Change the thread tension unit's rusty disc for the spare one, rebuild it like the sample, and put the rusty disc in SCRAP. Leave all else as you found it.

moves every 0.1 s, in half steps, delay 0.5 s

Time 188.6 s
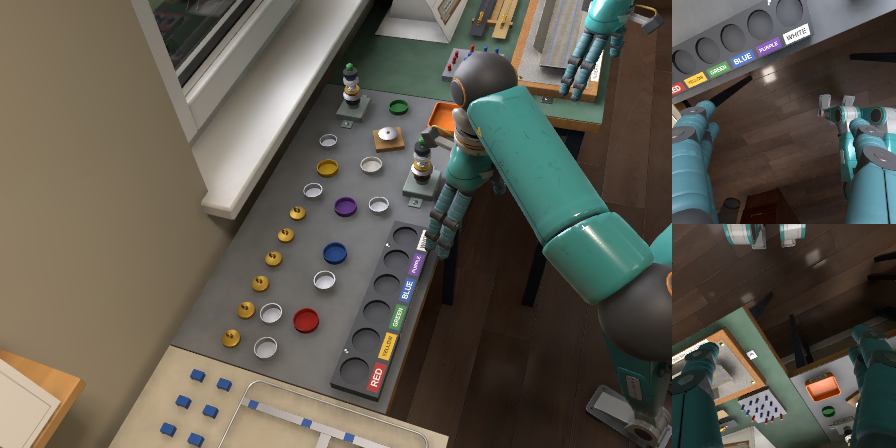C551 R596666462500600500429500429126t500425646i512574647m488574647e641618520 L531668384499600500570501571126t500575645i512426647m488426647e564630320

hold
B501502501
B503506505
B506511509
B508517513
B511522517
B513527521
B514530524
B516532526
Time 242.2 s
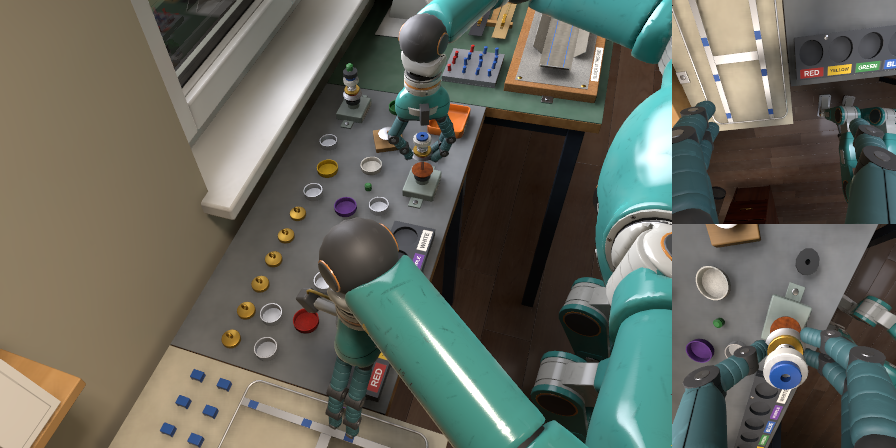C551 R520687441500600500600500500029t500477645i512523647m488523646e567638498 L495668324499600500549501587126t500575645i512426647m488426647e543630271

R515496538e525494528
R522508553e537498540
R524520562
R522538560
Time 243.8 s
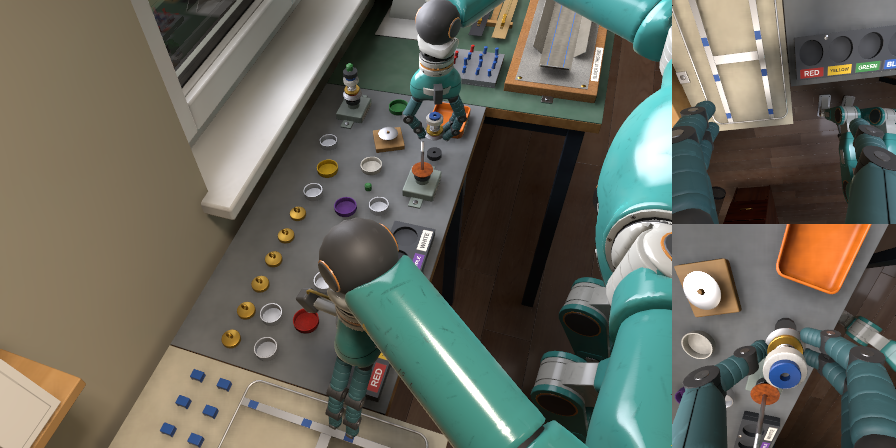C551 R527694462500600500600500500029t500477645i512523647m488523646e581643512 L495668324499600500549501587126t500575645i512426647m488426647e543630271

R500544498i500493498
R500540500t500508498m500496499e502516502
R500530500t500507498e500508500
R500514500
hold
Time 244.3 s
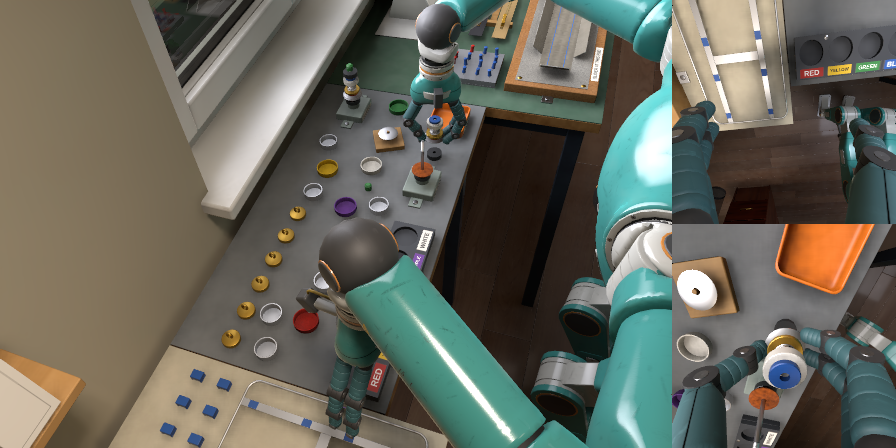C551 R527697461500600500600500500030t500477645i512523647m488523646e581645512 L495668324499600500549501587126t500575645i512426647m488426647e543630271

Ri500494498
hold
R500502500t500505498i500495499m500497499
R500502500500498500500t500502500i500498500m500499500
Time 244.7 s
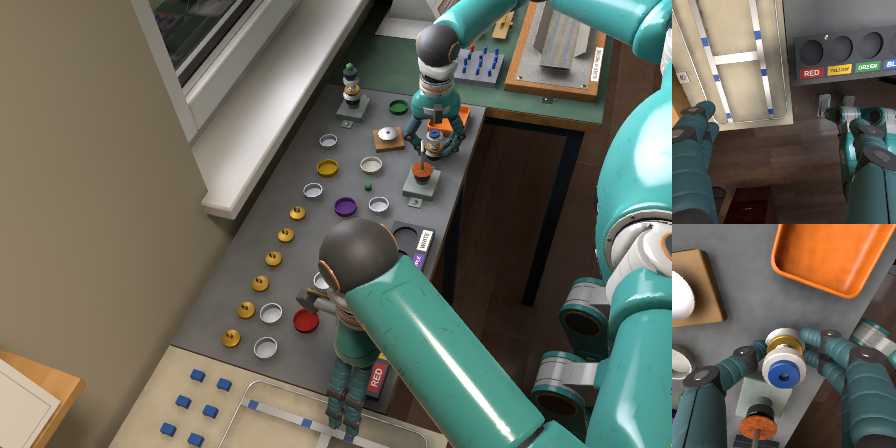C551 R528705461500600500600500500030t500476646i512524647m488523646e581648513 L495668324499600500549501587126t500575645i512426647m488426647e543630271

Rt500499500i500501500m500501500
Rt500498500i500502500m500502500
R500500500500502500500t500497500i500503500m500504500
Rt500496500i500504500m500505500
Rt500496500m500503500
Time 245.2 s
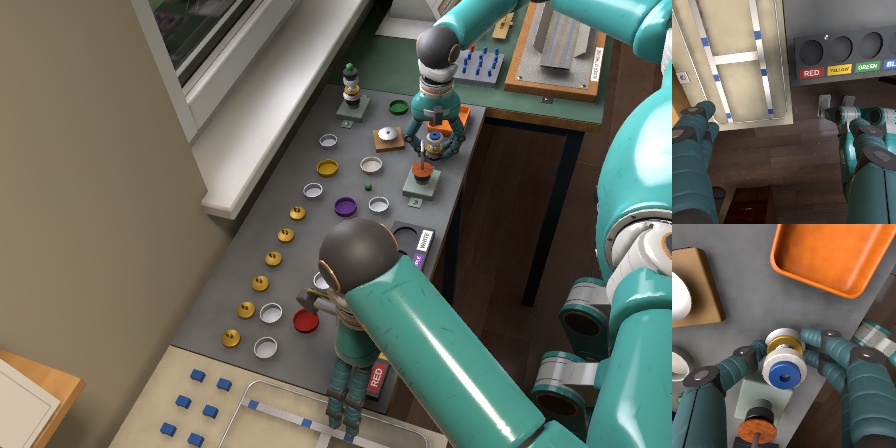C551 R528706461500600500600500500030t500476646i512524646m488523646e581648513 L495668324499600500549501587126t500575645i512426647m488426647e543630271

Rm500502500
R500496500t500498500i500502500m500502500
R500484500
R500468500
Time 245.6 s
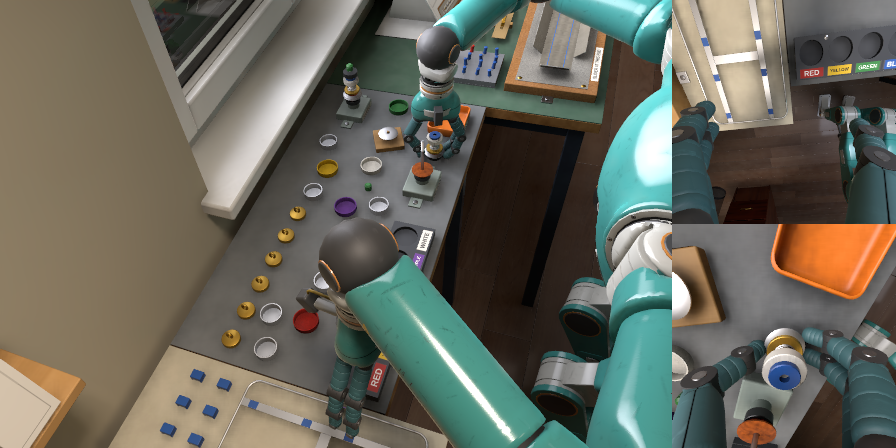C551 R528706461500600500600500501035t500474646i512526647m488525646e581649513 L495668324499600500549501587126t500575645i512426647m488426647e543630271

R498444500
R498426500
R496416491
R491418476
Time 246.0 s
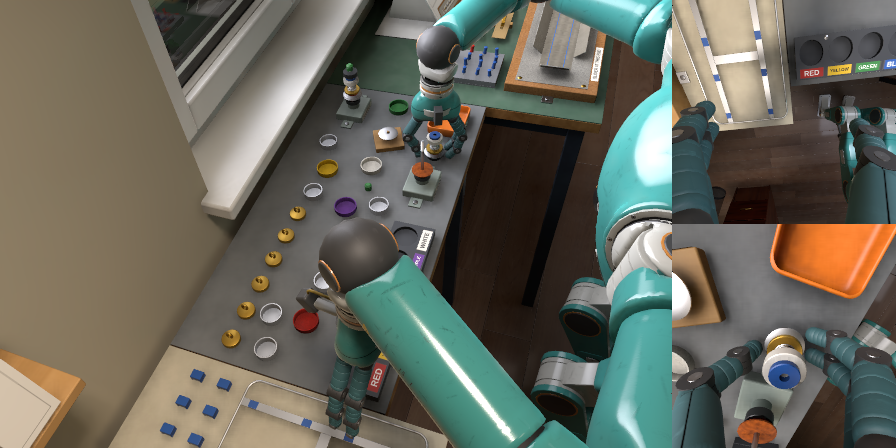C551 R528706461500600500600500500042t500470646i512529647m488529646e581648513 L495668324499600500549501587126t500575645i512426647m488426647e543630271

R480426449e463456460 Le500502500
R472442429e450460445
R472466427e452476445
R476490438
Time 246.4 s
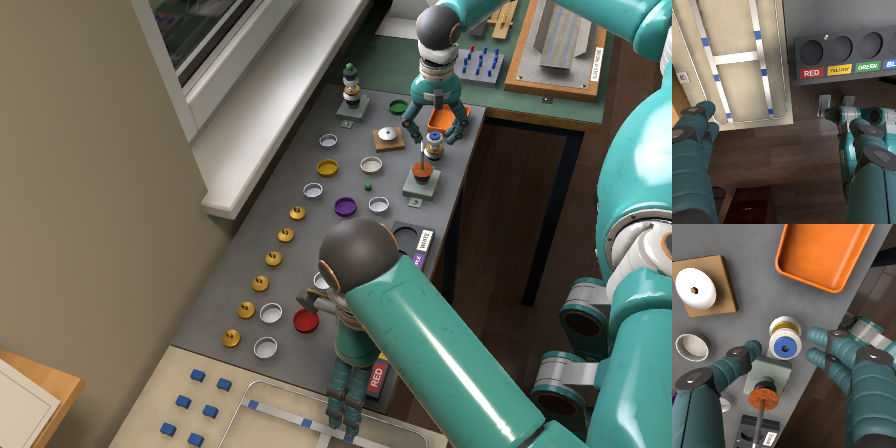C551 R527694461500600500600500500044t500469646i512530647m488530646e581643512 L495668324499600500549501587126t500575645i512426647m488426647e543630271

R484506460
R492518480
R497538493
R500556500
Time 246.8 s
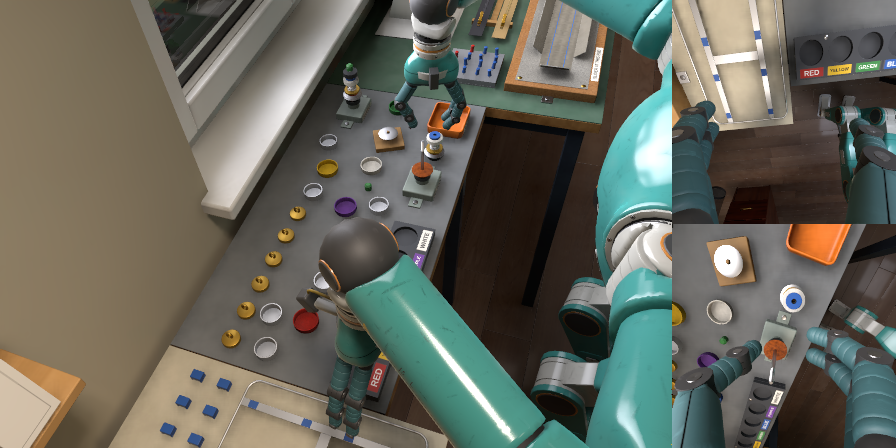C551 R523678451500600500600500501044t500469646i512530647m488530646e574634504 L495668324499600500549501587126t500575645i512426647m488426647e543630271

R502572500
R500576500t500505500i500495500m500496500
R500560500t500506500m500495500e499528504
R500538500t500506500i500495500e502512502
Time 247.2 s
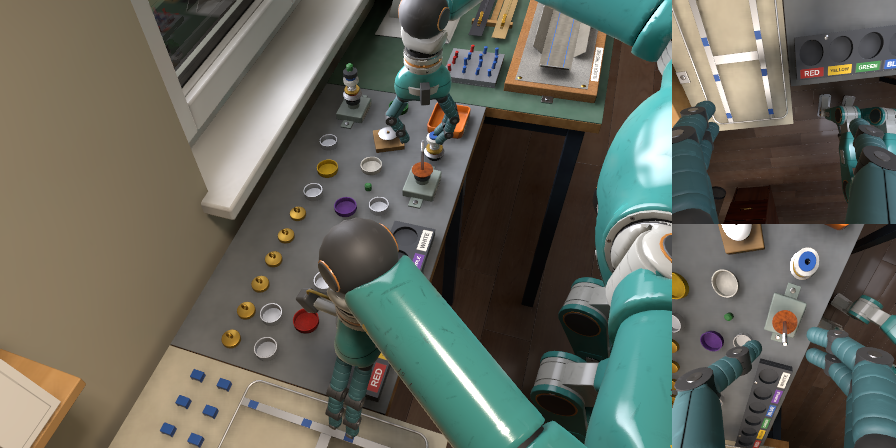C551 R520677442500600500600500500044t500469646i512530647m488530646e567634496 L495668324499600500549501587126t500575645i512426647m488426647e543630271

R500518500t500506500i500495500m500495500
Rt500506500i500494500m500495500
Rt500501499i500499499m500499500
Rt500506498i500496499m500497499
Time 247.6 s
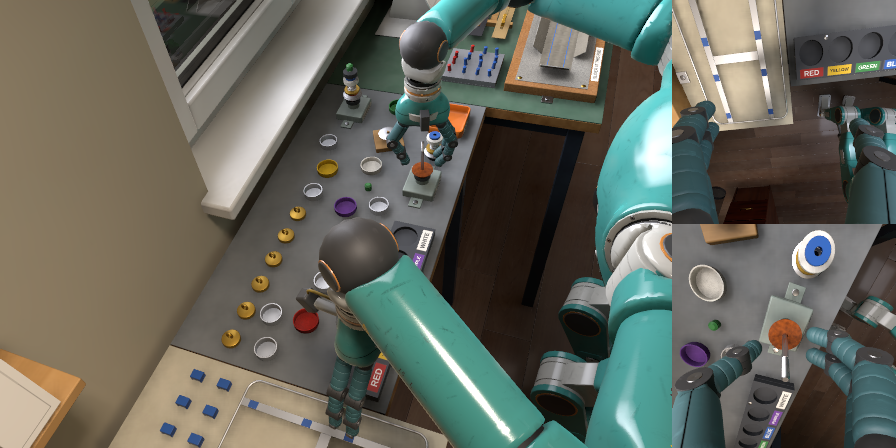C551 R520693441500600500600500500042t500470646i512529647m488529646e567642498 L495668325499600500549501587126t500575645i512426647m488426647e543630271

Rt500511496i500492497m500494498
Rt500514495i500489497m500491497
R500498500
R500484500i500489497m500491498
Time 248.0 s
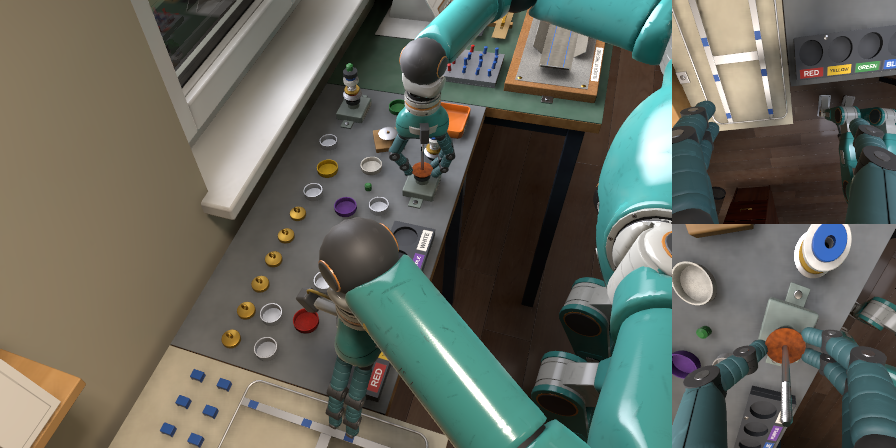C551 R520698441500600500600500500031t500476646i512525647m488524647e567644498 L495668325499600500549501587126t500575645i512426647m488426647e543629271

R500468500
R500448500
R500432500
R500430500
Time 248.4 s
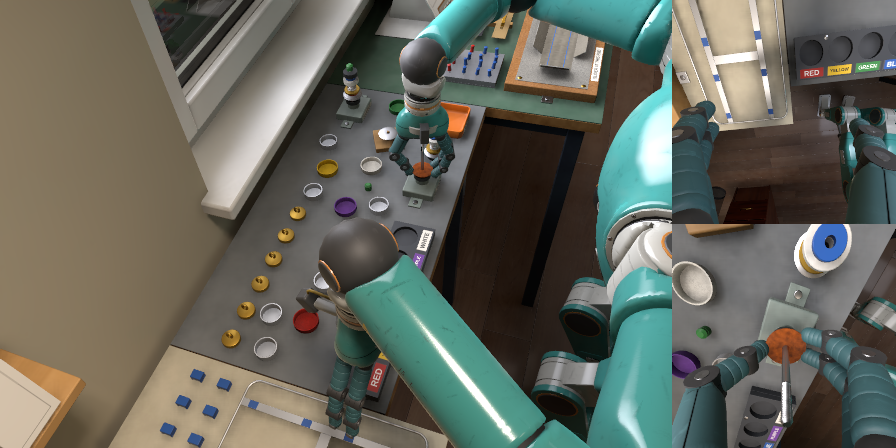C551 R520698441500600500600500500030t500477645i512524647m488524646e567644498 L495668324499600500549501587126t500575645i512426647m488426647e543629271

R500440500500502500500
R501456504500514500500
R505472513500528500500
R512480529500534500500e521480519
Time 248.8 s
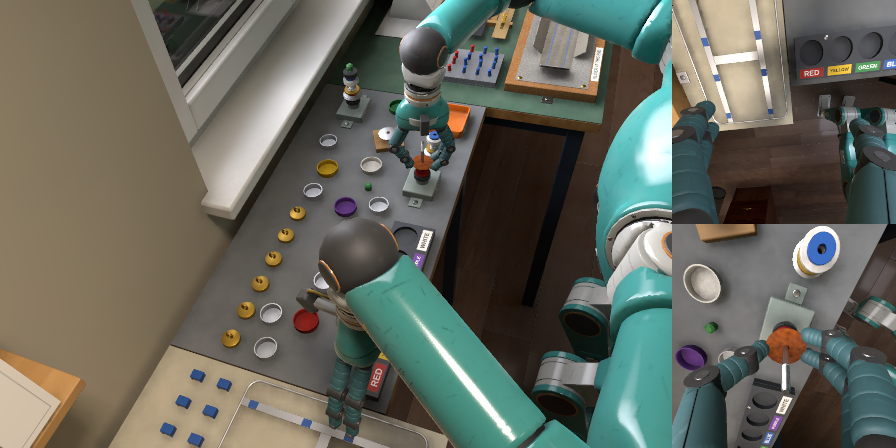C551 R520691441500600500600500500029t500478645i512524647m488524646e567641498 L495668324499600500549501587126t500575645i512426647m488426647e543629271

R517486544500534498500
R522490552500534500500
R524494554500534500500
R522500553500534500500
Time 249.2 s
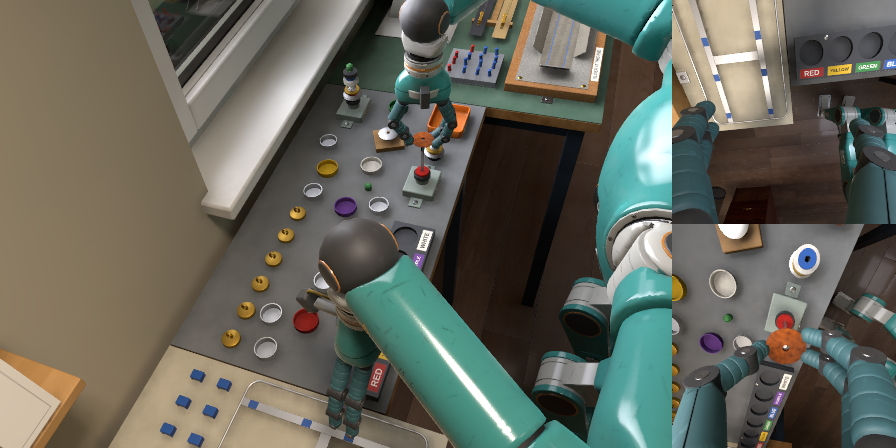C551 R520679441500600500600500498029t500478645i512524647m488524646e567634497 L495668324499600500549501587126t500575645i512426647m488426647e543629271

R520504551500534498500
R522506552500534498500
R522508552500534500500
R522512552500532500500e546498532
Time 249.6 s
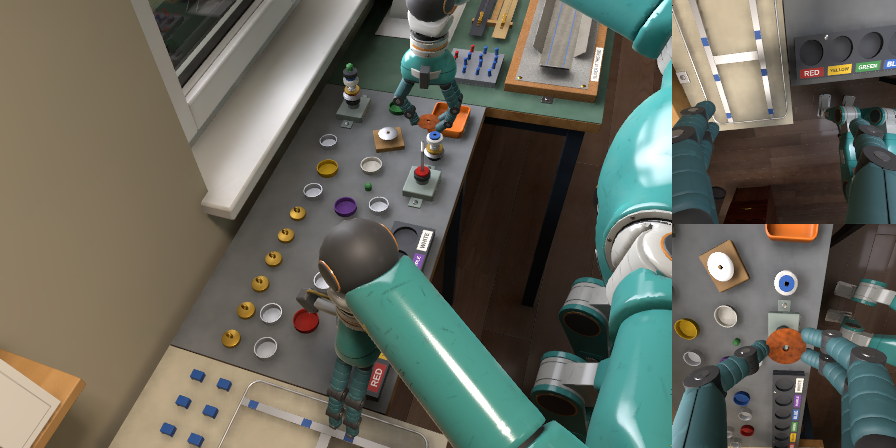C551 R523675450500600500595500470029t500478645i512524647m488524646e573631503 L495668324499600500549501587126t500575645i512426647m488426647e543630271

R522514552500532500500
R520518549500534500500
R520524549500534500500
R519528547500534500500
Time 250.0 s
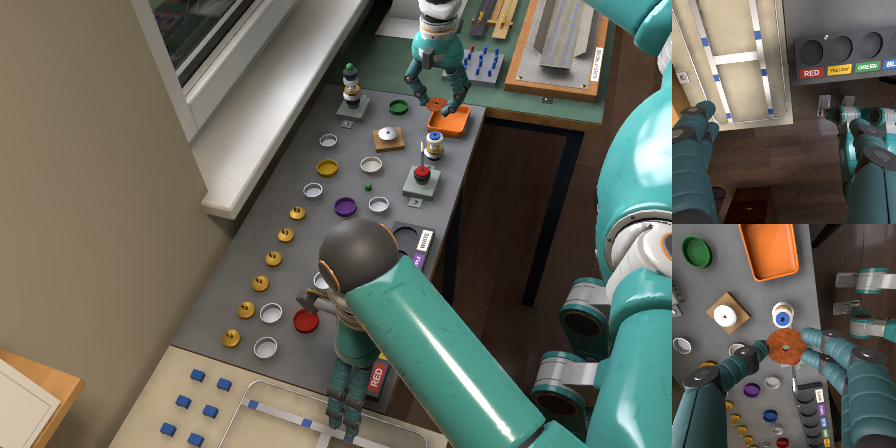C551 R528675462500600500584500446029t500478645i512524647m488524646e582632511 L495668324499600500549501587126t500575645i512426647m488426647e543630271

R518534542500534500500
R515542536500534498500
R513546527500534500500
R507542516500532500500
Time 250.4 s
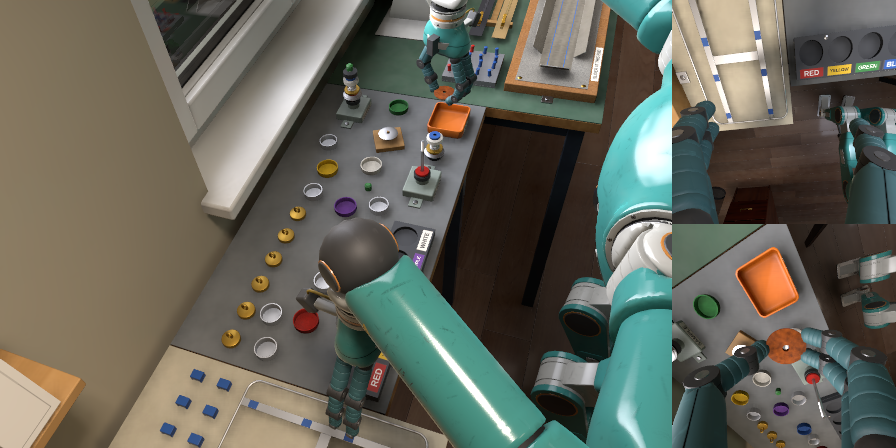C551 R533678472500600500570500429029t500478645i512524647m488524646e592633517 L495668324499600500549501587126t500575645i512426647m488426647e543630271

R504534509500530500500
R502518502500520500500t500512496m500490497
R500504500
hold
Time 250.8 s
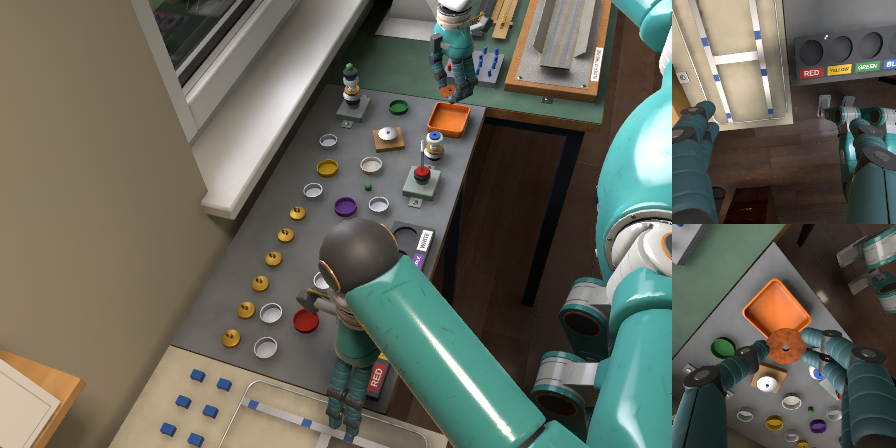C551 R537686483500600500546500411029t500478645i512524647m488524646e600636522 L495668324499600500549501587126t500575645i512426647m488426647e543630271

hold
R500510500t500511497i500490498m500491498
R500522502t500509498i500491498m500493498e502502500
R500534500t500508498i500492498m500494498
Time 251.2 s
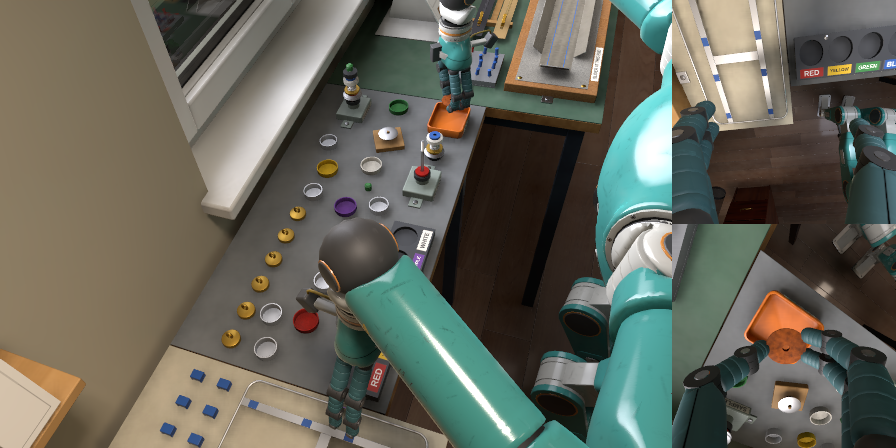C551 R538694485500600500526500404029t500478645i512524647m488524646e602639523 L495668324499600500549501587126t500575645i512426647m488426647e543630271

R500542500t500508498i500493498
R500538500t500507498i500494498m500495499
R500524500m500496499
R500512500t500506498
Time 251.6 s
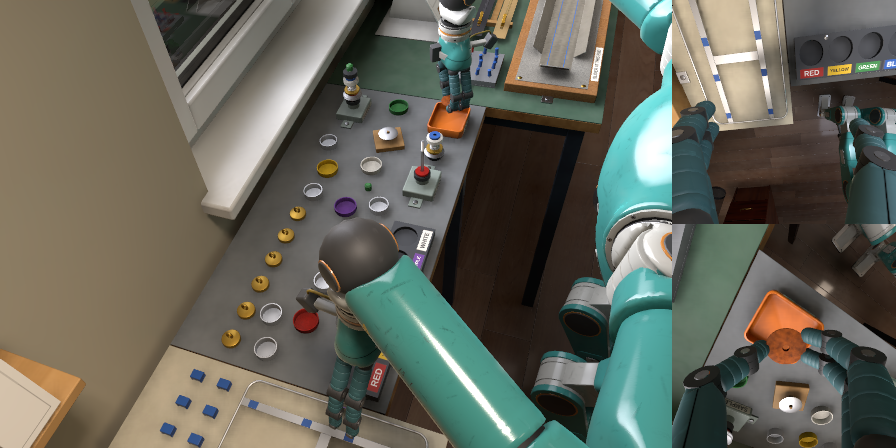C551 R538694485500600500526500403029t500477645i512524647m488523646e602639523 L495668324499600500549501587126t500575645i512426647m488426647e543630271

hold
Ri500495499
Rm500496499
Rt500505499i500496499m500497499
